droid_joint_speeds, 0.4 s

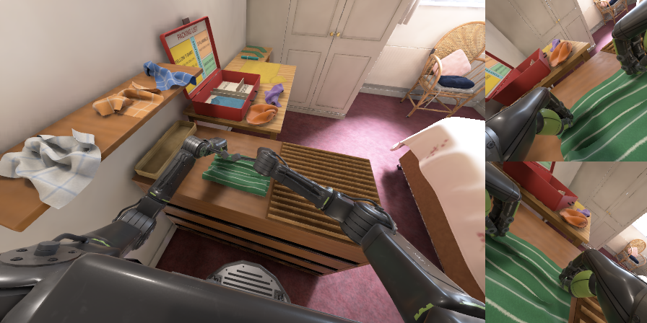R joints 51 9 -72 83 8 -73 72, 562 37 748, 17 5 -98, 99 0 17, 0, tips 15 45 123, 22 54 126, 4 51 125, -13 51 122, -27 53 110. L joints 24 24 -19 93 26 -61 10, 578 209 747, 15 -8 -98, -97 18 -17, 0, tips 14 -42 125, 21 -52 126, 4 -50 125, -12 -51 122, -27 -52 109. Torso joints 351. Base. Head 12 50. Camera 98 17 1315, 63 13 -77, 21 -98 0

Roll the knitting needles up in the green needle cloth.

[0.03, -0.04, 0.06, -0.15, 0.17, 0.02, -0.10, 0.86, -0.001, -0.035, 0.003, 0.001, 0.036, 0.003, 0.000, 0.027, 0.000, 0.000, 0.026, 0.000, 0.000, 0.021, -0.001, 0.13, -0.03, -0.04, -0.17, 0.04, -0.11, -0.03, 0.88, 0.001, 0.029, -0.001, 0.000, -0.028, 0.001, 0.000, -0.026, 0.000, 0.000, -0.026, 0.000, 0.000, -0.026, 0.000, 0.000, 0.000, 0.000, 0.000, 0.00, 0.00]
